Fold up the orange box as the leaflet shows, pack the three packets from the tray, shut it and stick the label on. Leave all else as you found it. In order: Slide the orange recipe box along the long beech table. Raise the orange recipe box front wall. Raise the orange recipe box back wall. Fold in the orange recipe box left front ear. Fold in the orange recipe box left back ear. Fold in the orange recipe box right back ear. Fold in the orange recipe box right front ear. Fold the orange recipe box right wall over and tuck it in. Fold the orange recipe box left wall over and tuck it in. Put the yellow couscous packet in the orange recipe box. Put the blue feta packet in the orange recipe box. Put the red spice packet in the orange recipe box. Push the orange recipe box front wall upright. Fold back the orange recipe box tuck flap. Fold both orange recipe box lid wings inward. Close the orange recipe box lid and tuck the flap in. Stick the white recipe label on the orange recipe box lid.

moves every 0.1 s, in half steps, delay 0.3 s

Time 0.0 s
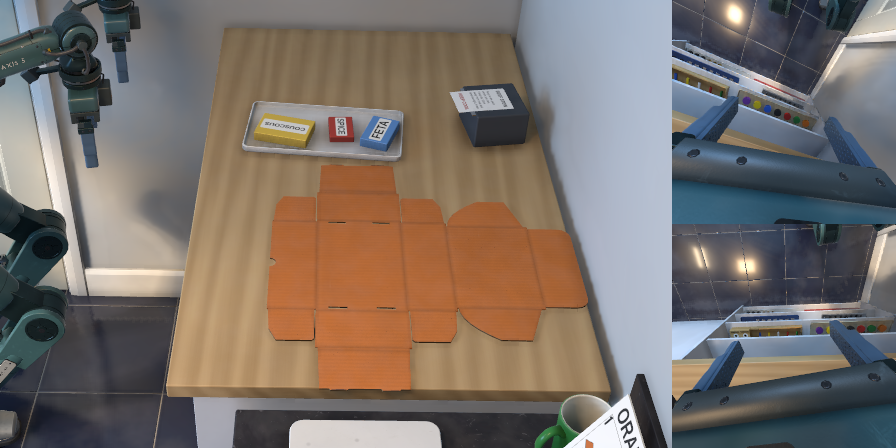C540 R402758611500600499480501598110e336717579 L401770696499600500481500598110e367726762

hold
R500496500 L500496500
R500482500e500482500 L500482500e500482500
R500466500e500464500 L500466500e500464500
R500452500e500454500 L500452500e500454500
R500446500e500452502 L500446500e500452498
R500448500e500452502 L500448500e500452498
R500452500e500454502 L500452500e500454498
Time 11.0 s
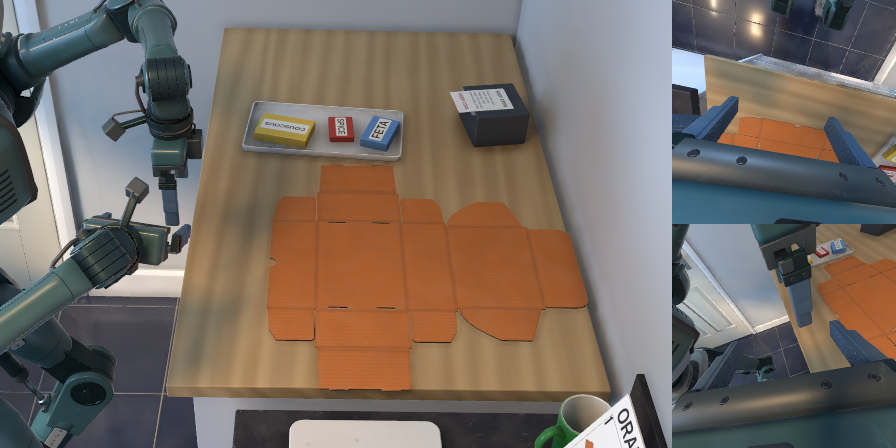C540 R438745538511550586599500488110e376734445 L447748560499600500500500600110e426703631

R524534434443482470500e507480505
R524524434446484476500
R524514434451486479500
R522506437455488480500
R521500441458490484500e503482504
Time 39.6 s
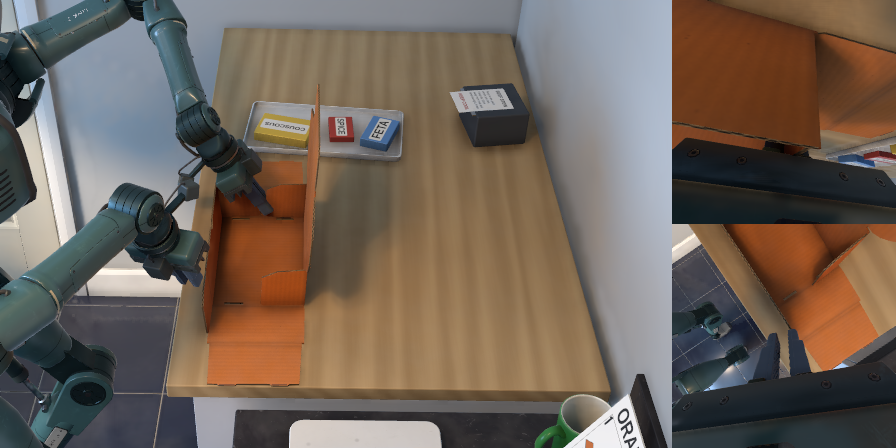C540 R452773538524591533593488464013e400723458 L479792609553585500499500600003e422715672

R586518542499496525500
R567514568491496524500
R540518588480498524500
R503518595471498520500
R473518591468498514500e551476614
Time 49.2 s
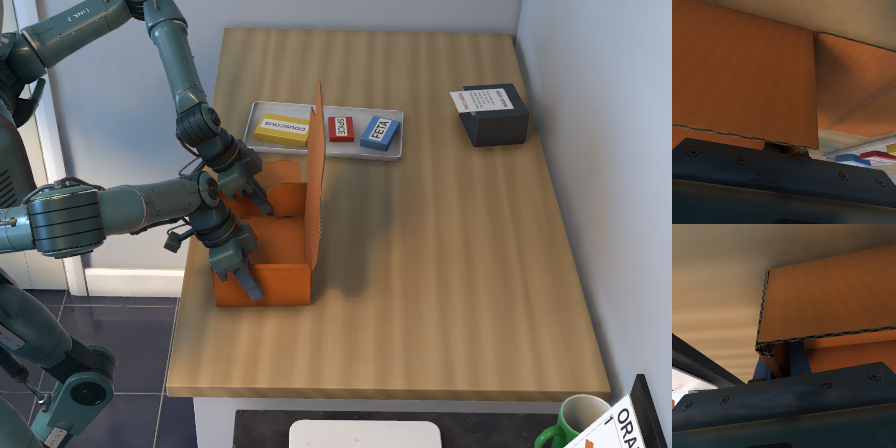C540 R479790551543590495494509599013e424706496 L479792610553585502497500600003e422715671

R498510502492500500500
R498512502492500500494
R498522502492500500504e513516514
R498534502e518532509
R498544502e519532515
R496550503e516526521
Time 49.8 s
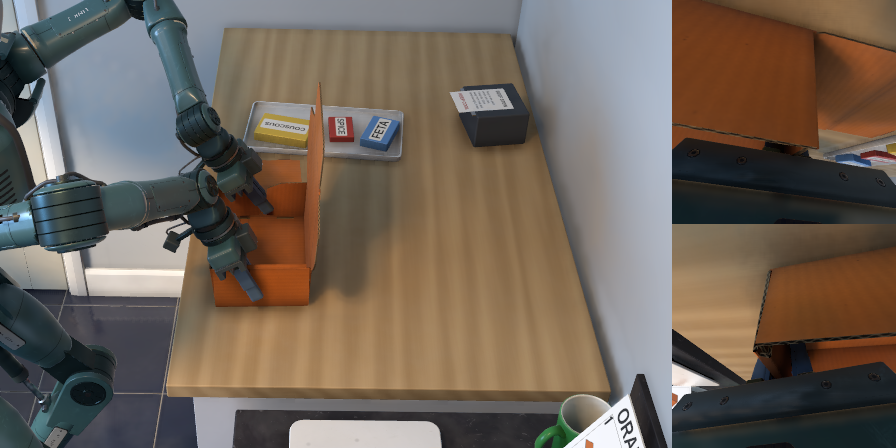C540 R478790551543590491494513599015e424706498 L479792610553585502497500600003e421715671

R496546503
R495540503489502504500
hold
hold
R496538501488502502510 L489482496492486502540
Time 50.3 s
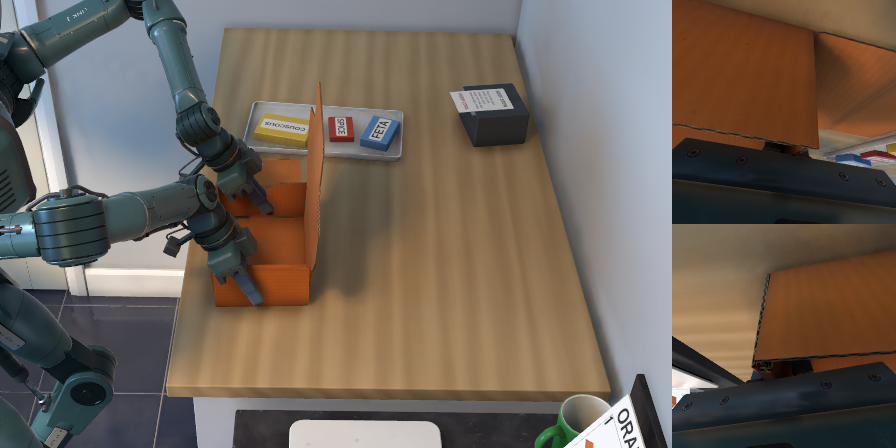C540 R478792551544589492494511599016e425710496 L479792610553585502497500600003e422715671

R496538501488502502504 L473458497482468502540
L460428504466442503540
R498532500492502500500 L452420516452422505540e461472540
R498528502498502500500 L454428527442410505540e455480550
R498522502503504504500 L458442533437406502538e452494556
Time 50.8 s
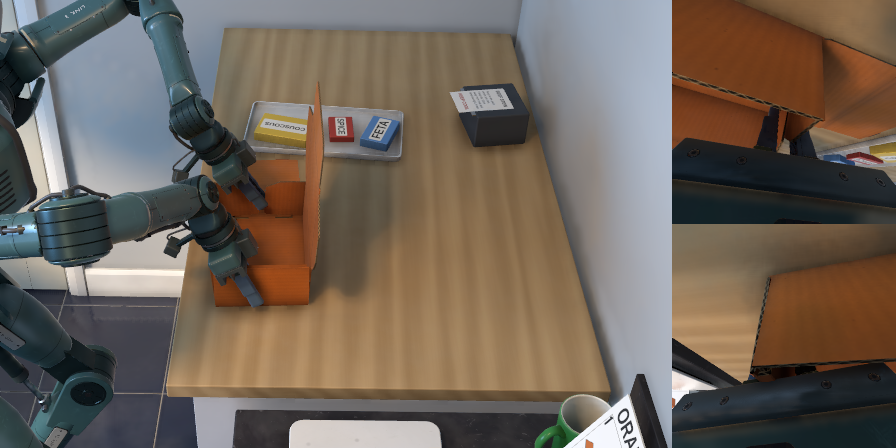C540 R478793551542590491494513599020e426710497 L475787610552585502482508598019e420713672

R498514502507504503500 L460458536437406502500e450506559
R501508504509504502500 L461466540437406500500e447512559
R501502504511504502500 L459480543435408501500e443520560
R502498502511502504500 L458490545435408501500
L458502545435410501500
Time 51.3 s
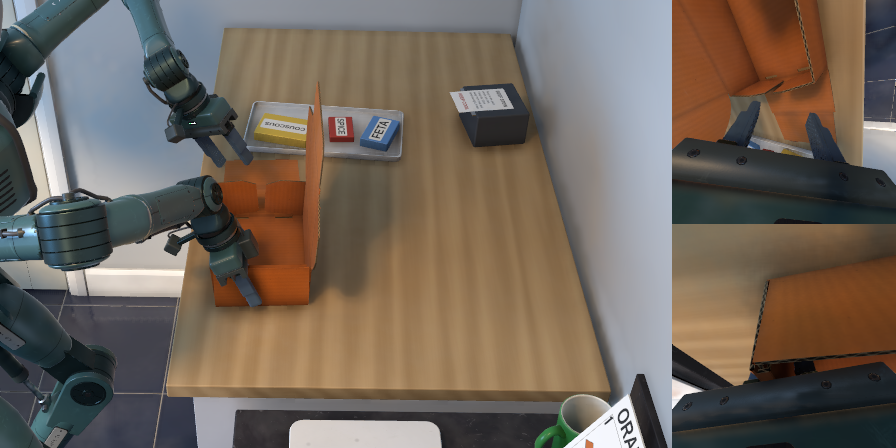C540 R477793552538592495493508599019e425711496 L463770618549587497420546539064e409710686

L458508545435408501500
L462512544433408501500
L469514541433412501500
R500500500 L475518538431412499500e430544536
L480520533435418499500
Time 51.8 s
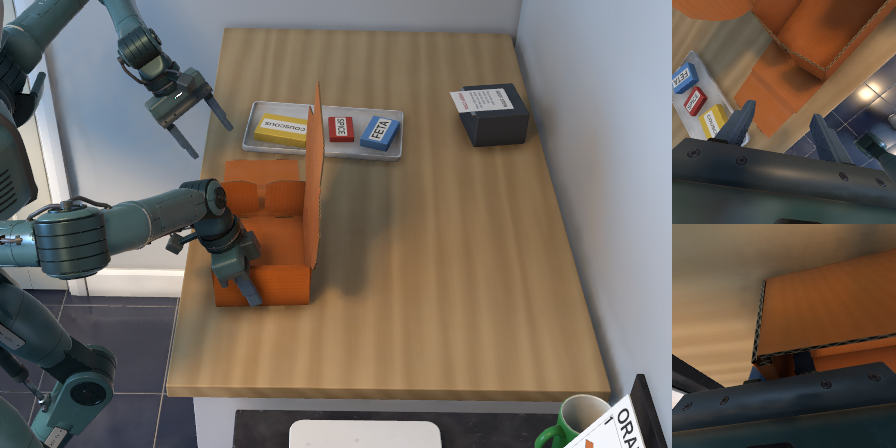C540 R477793552536593500494503600019e425712493 L452769629554584490428539442070e392719702

L487514519457448500500
R500500500 L495506507484480501500
hold
hold
L500502500500500500500
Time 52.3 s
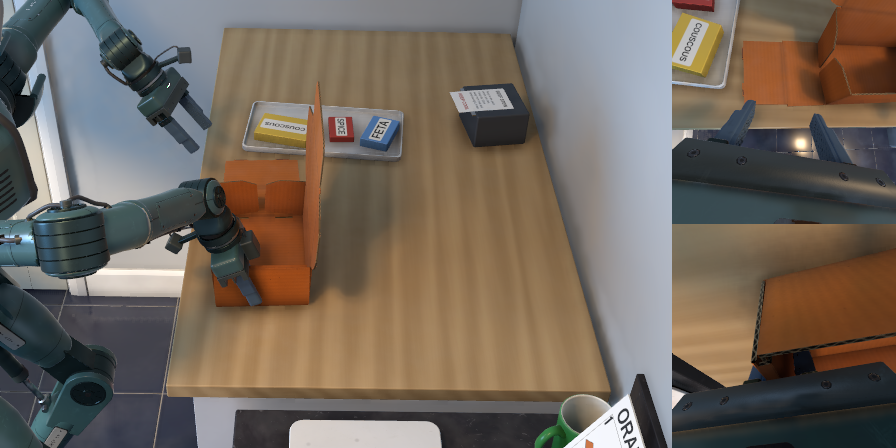C540 R477793552536593500494503600019e425712493 L447773637561578486481497402070e377730710

hold
R498500500
L500500500
hold
hold
R500504498500500500481
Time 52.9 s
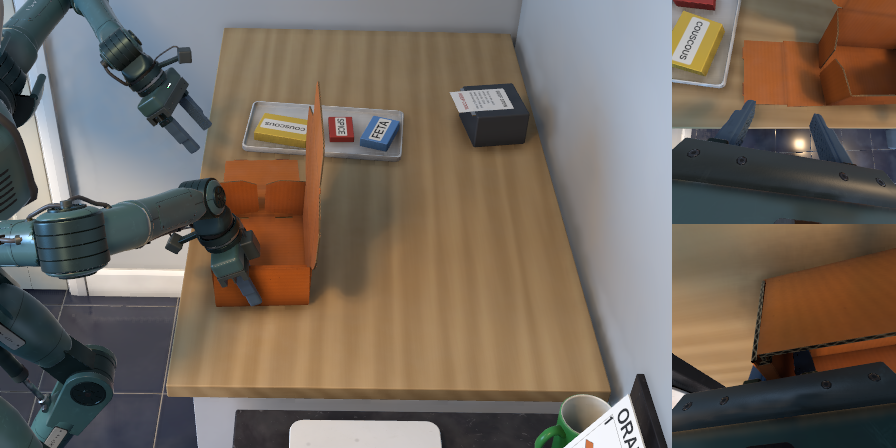C540 R477793552536593500494503600019e425712493 L447773637561578486481497402070e377730710

L500504500500498500500
R500504498508500500500 L503520504495490503500
R500500498516500501500 L505536505487480509500
R501500496519500502500 L507544507485474509500
R501500496521500502500 L509546506487474507500
R501502496521502502500 L520548506492482491500
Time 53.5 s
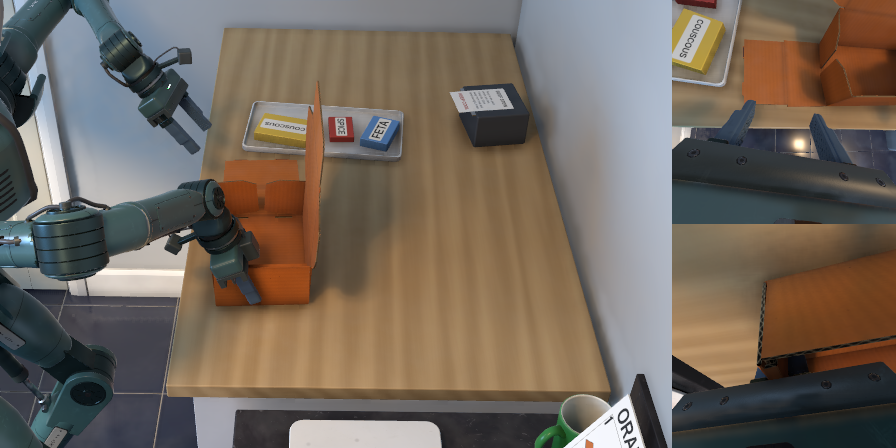C540 R477793552536593502494500600009e424712491 L447774637561578487484496401070e377731710

R499502496519500502500 L536546505499492476500
R500500498513500502500 L550546504502498467500
L557538501500500467500
R500502502494500499500 L540516494500500480500
R501502504484500499500 L516492489e519492494
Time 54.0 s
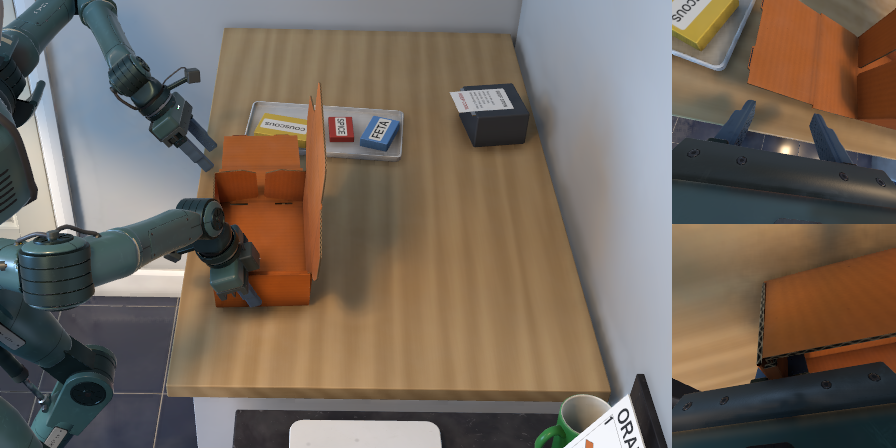C540 R477793551535592518495482598009e421716482 L452786638565575491501487401070e381734709

R499502504480500500500 L504478487e515484493
R499502504477498498500 L501478485
R498502502477498498500 L504484479508508498500
R498502502477498498500 L509486472518516497500
R498502502483498497500 L515476462532530496500
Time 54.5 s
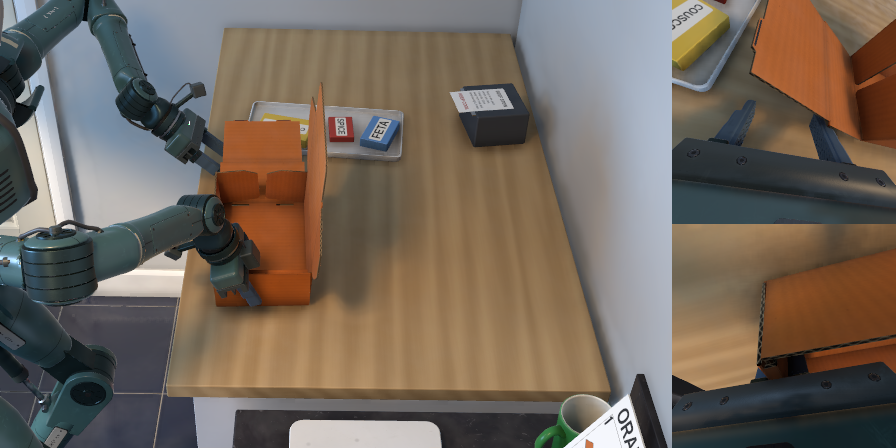C540 R477793551535593513496488599009e422715485 L460789637576565491500487401070e386735707

R500502500 L519462453544544493500
L521460453555556491500e534454477
R500502498496498499500 L520466457563564490500e528448474
L517472460569568488500e524450475
L515476460571570488500
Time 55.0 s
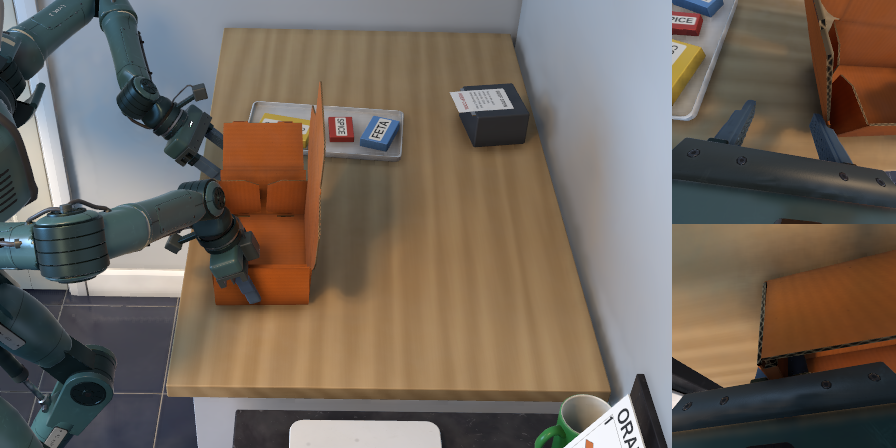C540 R477793552536593501496501600009e425713492 L462784629576564489478509403070e395730703

L511480461573568486500e522468477
L507484462575568485500e523466471
L501492463575564489500e528464464
L499500464578562493500e533458453
L497506464581558498500
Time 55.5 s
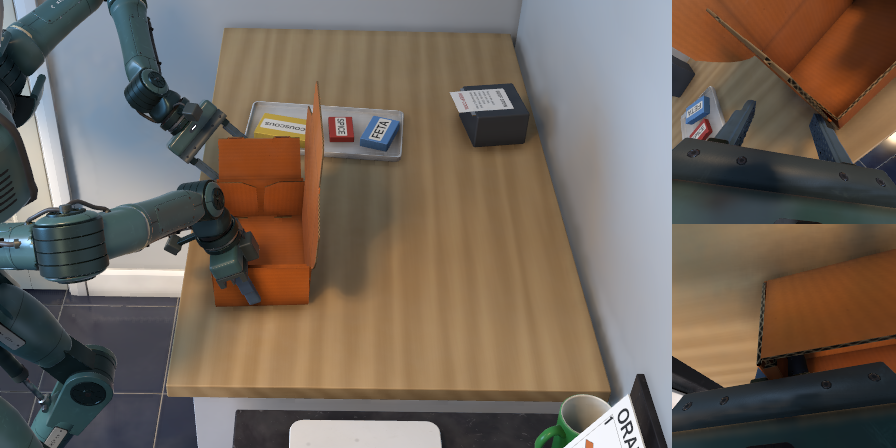C540 R477793552536593501494501600009e425713492 L467777619575564483438558447070e402718695

L495512464580558503500
L493524465580558513500e538456423
L491534467578560521500e537468421
L497538472571564527500e531474429
L501538475561570531500e523484442
